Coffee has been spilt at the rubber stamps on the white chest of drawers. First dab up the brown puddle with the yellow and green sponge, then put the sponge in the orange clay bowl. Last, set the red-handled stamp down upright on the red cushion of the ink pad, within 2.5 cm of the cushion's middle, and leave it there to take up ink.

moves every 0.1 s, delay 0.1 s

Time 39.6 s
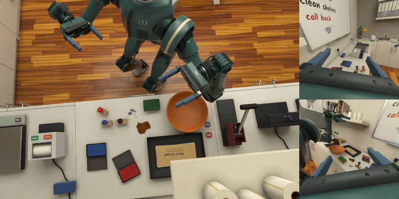C578 R438687350571508430439458433110e400753415 L517658288412507453457528586110e579728305

hold
R500498500 L500498500
R500492500e500492500 L500492500e500492500
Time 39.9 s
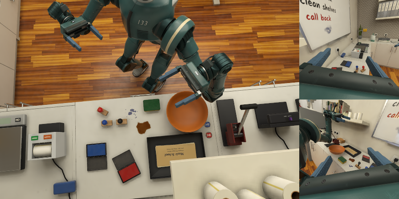C578 R438686350571508430439458433110e399752415 L516658288412507453457528586110e580728305

R500484500e501484501 L500484500e499484500
R500478500e500478500 L500478500e500478500
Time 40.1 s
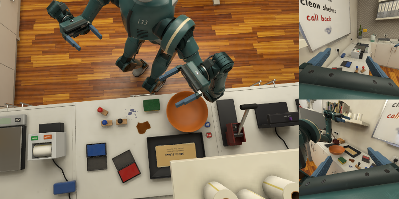C578 R437683350571508430439458433110e399749415 L516654288412507453457528586110e580724305

R500474500e497475497 L500474500e503473499
R500475500e497476497 L500475500e503474499
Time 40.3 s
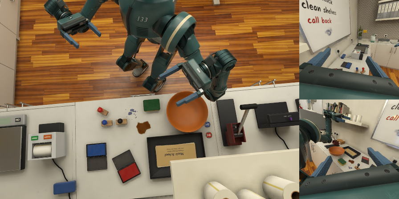C578 R437677350571508430439458433110e399743414 L516649288412507453457528586110e580718305

R500479500e499479500 L500479500e501479500
R500480500e500480501 L500480500e500481500
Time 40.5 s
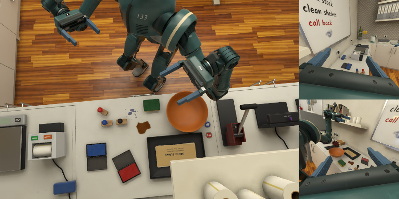C578 R437672350571508430439458433110e398738414 L516644288412507453457528586110e580713305

R500481500e501481501 L500481500e499481500
R500480500e501480500 L500480500e499480500
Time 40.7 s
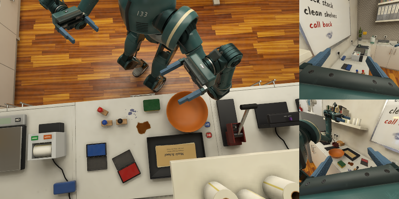C578 R437668350571508430439458433110e398734414 L516639288412507453457528586110e580709305

R500481500e502481501 L500481500e499482500
R500486500e504485504 L500486500e496487501
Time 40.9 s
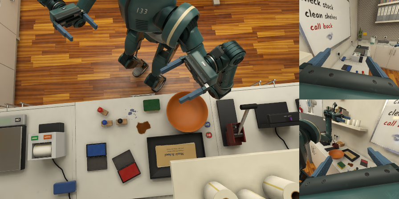C578 R437664350571508430439458433110e399729414 L516635288412507453457528586110e580705305

R500494500e503493504 L500494500
hold
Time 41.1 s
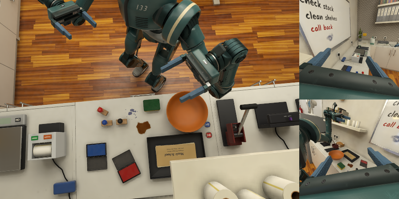C578 R438662350571508430439458433110e400728415 L517633288412507453457528586110e579703305

hold
hold
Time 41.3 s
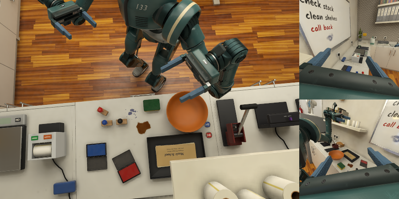C578 R437662350571508430439458433110e400728415 L516634288412507453457528586110e579704305

hold
L499513500502501497500
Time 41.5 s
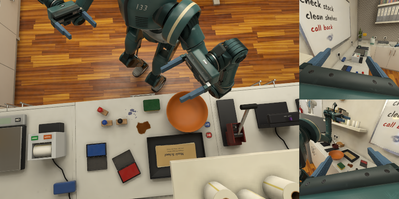C578 R438662350571508430439458433110e399728415 L516633288412507453457528586110e579704305

L498527499504501493500
L498538496505501490500
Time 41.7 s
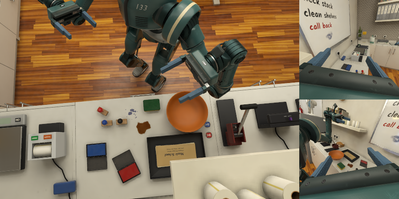C578 R437662350571508430439458433110e399728415 L516639288412512454459528587110e578706306

L499546493507502487496
L500550491508502486500
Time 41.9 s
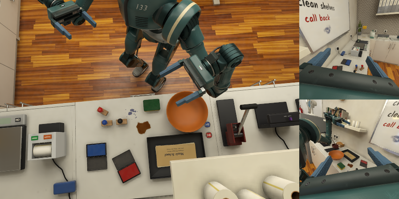C578 R437662350571508430439458433110e399728415 L516652285413526457464527589106e577711309

L500552490508502486500
L498554491507502485500e507518522
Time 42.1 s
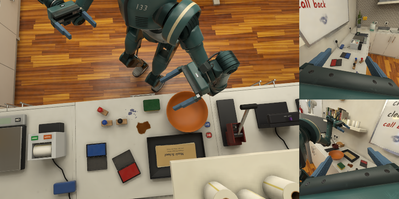C578 R437662350571508430439458433110e399728415 L516661284415535459467526591106e576716312

L497556492507502485500e514513527
L496558493508502485500
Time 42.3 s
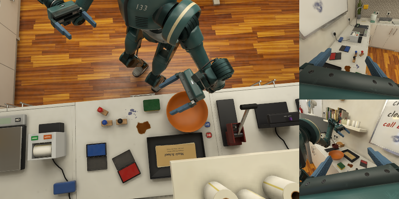C578 R437662350571508430439458433110e399728415 L515674282419546463472525593106e579719318

L495559494508502486496
L494560497508502486500
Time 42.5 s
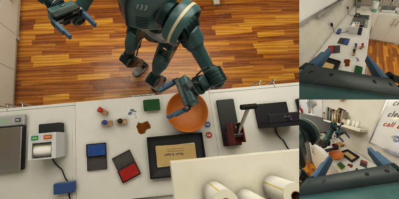C578 R437662350571508430439458433110e399728415 L513687280424557468476522595104e580723323

L493562501508502486497
L492562505508502486500
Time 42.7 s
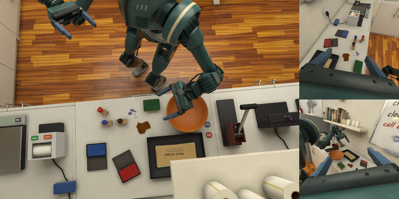C578 R438662350571508430439458433110e399728415 L512701280431567473480518596101e581725328

L491562508507502486500
L492559512507502486500
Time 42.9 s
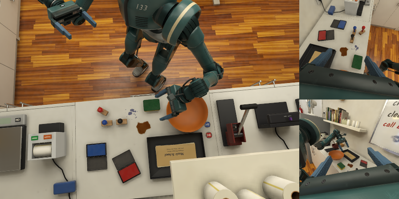C578 R437662350571508430439458433110e399728415 L510715282438575478483515597101e583727332

L493557517508502486497
L494554521508502486500
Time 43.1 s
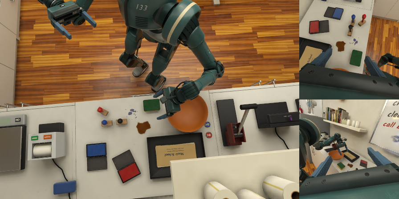C578 R438662350571508430439458433110e399728415 L508729286447583483486511598098e584727335

L495550523507502486500
L496543517507502487500e498500498
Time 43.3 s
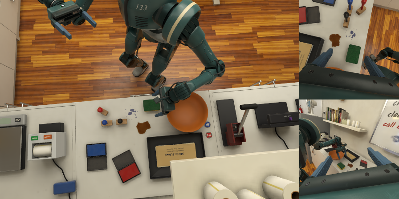C578 R437662350571508430439458433110e399728415 L507740291456589489489507599098e585726337

L496538509507502488500e494501491
L497529503505502491500e494501489
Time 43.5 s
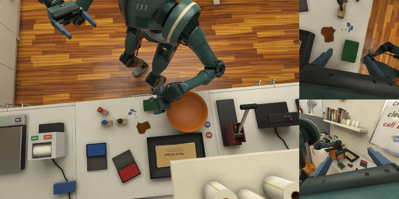C578 R437662350571508430439458433110e399728415 L506749293464593494491503600098e584727335

L498521502504501493500e495501491
L499510501502500496500
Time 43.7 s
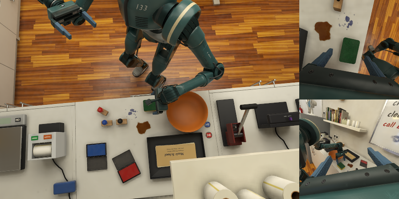C578 R438662350571508430439458433110e399728415 L506754293470595497492500600098e583727333

hold
L500500500
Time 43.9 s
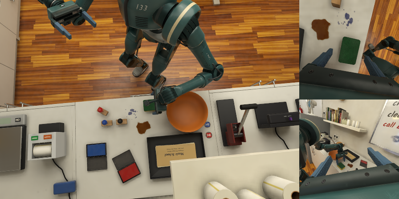C578 R437662350571508430439458433110e399728415 L506754293471596498492500600098e582727332

hold
L500502500
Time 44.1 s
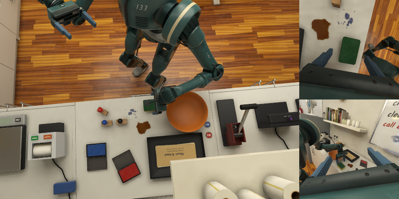C578 R437662350571508430439458433110e399728415 L506755293471596498492500600098e582727332

L498509500
L496517500500500500487
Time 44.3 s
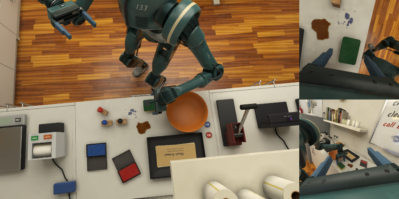C578 R437662350571508430439458433110e399728415 L505756293471596498492500600098e582727333

L495521500
L495521500500500500483
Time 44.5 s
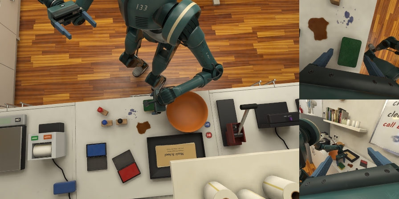C578 R437662350571508430439458433110e399728415 L504761293471596498492500600086e582728334

L495517500
L496512500
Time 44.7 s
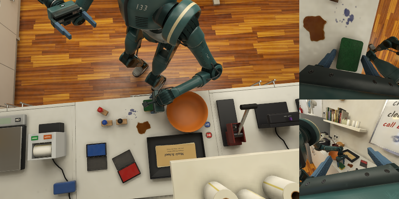C578 R438662350571508430439458433110e399728415 L503765293471596498492500600078e581729335

L498506500
hold
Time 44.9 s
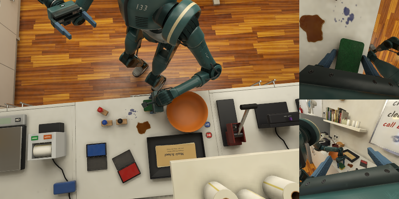C578 R437662350571508430439458433110e399728415 L502767294471596498492500600078e581730335

hold
L500500500500499500465
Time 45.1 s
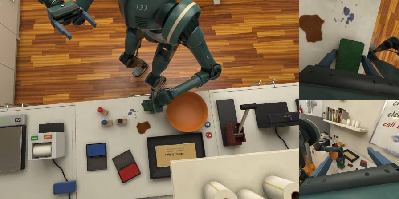C578 R437662350571508430439458433110e399728415 L503767294471596498492500600078e581730335

hold
hold
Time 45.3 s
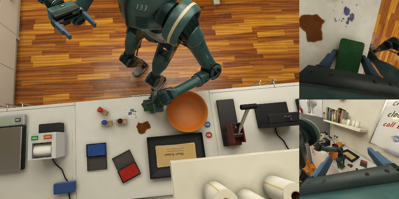C578 R437662350571508430439458433110e399728415 L503767294471596497491500600066e581730335

hold
hold
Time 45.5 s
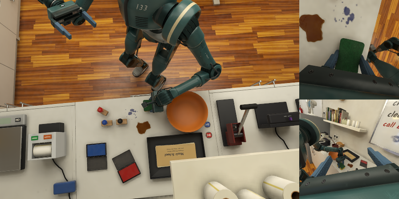C578 R437662350571508430439458433110e399728415 L502767294471596497491500600051e581730335

hold
hold
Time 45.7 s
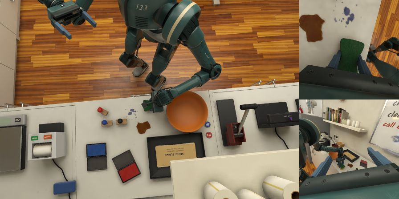C578 R437662350571508430439458433110e399728415 L502767294471596497491500600046e581730335

hold
L499487497e497500496
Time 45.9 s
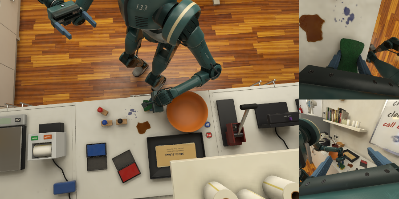C578 R437662350571508430439458433110e399728415 L503767294471596497491500600046e581730335

L497475492500498500500e493499488
L491474479500494500500e485500478
